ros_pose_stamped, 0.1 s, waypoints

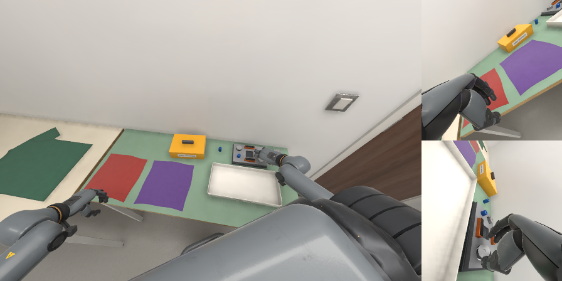R 404 -448 69, 38 -31 -87, 82 55 16, 41, tips 17 18 123, 26 76 125, 6 76 125, -13 40 66. L 428 333 131, 0 0 -100, -90 43 0, 24, tips 17 -26 123, 25 -67 124, 6 -67 124, -13 -41 66. Base. Camera 121 -28 739, 59 -23 -78, -36 -93 0
right_pose: {position: {x: 0.4039, y: -0.4484, z: 0.0695}, orientation: {x: 0.470, y: 0.845, z: -0.047, w: 0.251}}
right_gripper: {position: 0.0413}
right_thumb: {thumb_x: 0.0166, thumb_y: 0.0181, thumb_z: 0.1233}
right_index: {index_x: 0.0262, index_y: 0.0762, index_z: 0.1248}
right_middle: {middle_x: 0.0056, middle_y: 0.0757, middle_z: 0.1245}
right_ring: {ring_x: -0.0131, ring_y: 0.0405, ring_z: 0.0662}
left_pose: {position: {x: 0.4280, y: 0.3333, z: 0.1310}, orientation: {x: -0.535, y: 0.845, z: 0.002, w: 0.000}}
left_gripper: {position: 0.0243}
left_thumb: {thumb_x: 0.0171, thumb_y: -0.0262, thumb_z: 0.1231}
left_index: {index_x: 0.0254, index_y: -0.0673, index_z: 0.1243}
left_middle: {middle_x: 0.0056, middle_y: -0.0668, middle_z: 0.1243}
left_ring: {ring_x: -0.0132, ring_y: -0.0407, ring_z: 0.0665}
base: {forward: 0.0000, left: 0.0000, turn_left: 0.000}

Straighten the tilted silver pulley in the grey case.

right_pose: {position: {x: 0.4065, y: -0.4526, z: 0.0604}, orientation: {x: 0.472, y: 0.844, z: -0.046, w: 0.251}}
right_gripper: {position: 0.0411}
right_index: {index_x: 0.0260, index_y: 0.0759, index_z: 0.1241}
right_middle: {middle_x: 0.0056, middle_y: 0.0758, middle_z: 0.1245}
right_ring: {ring_x: -0.0132, ring_y: 0.0403, ring_z: 0.0662}
left_pose: {position: {x: 0.4286, y: 0.3329, z: 0.1309}, orientation: {x: -0.538, y: 0.843, z: 0.003, w: 0.000}}
left_gripper: {position: 0.0248}
left_thumb: {thumb_x: 0.0171, thumb_y: -0.0260, thumb_z: 0.1231}
left_ring: {ring_x: -0.0134, ring_y: -0.0405, ring_z: 0.0649}
